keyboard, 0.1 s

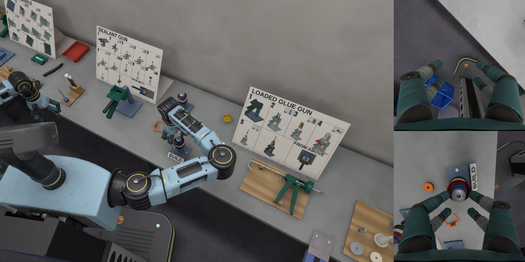R -147 1057 606, 0 100 0, -63 0 -78, 32, tips 18 -24 131, 19 24 131, -19 24 131, -19 -24 131. L -716 989 697, 0 100 -1, 98 0 20, 59, tips 19 37 131, 19 -38 131, -19 -37 131, -19 37 131. Base. Camera 1180, -4 86 51, 100 5 0

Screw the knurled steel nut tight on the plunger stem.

R> s4 q12 L> x1
